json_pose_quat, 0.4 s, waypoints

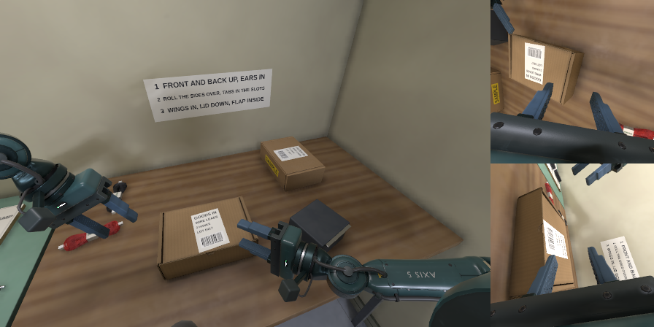R 382 -91 127, 69 71 -11, 15 2 99, 50. L 438 165 181, 1 -43 -90, -2 90 -43, 60. Base. Camera 113 -22 535, 77 -20 -60, -25 -97 0
{"right": {"position": [0.382, -0.091, 0.127], "rotation": [0.222, 0.314, 0.677, 0.627], "gripper": 0.050}, "left": {"position": [0.438, 0.165, 0.181], "rotation": [0.004, -0.011, 0.976, -0.219], "gripper": 0.060}, "base": [0.000, 0.000, 0.000]}

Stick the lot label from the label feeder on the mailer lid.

{"right": {"position": [0.384, -0.136, 0.172], "rotation": [0.222, 0.313, 0.677, 0.628]}, "left": {"position": [0.438, 0.164, 0.181]}}
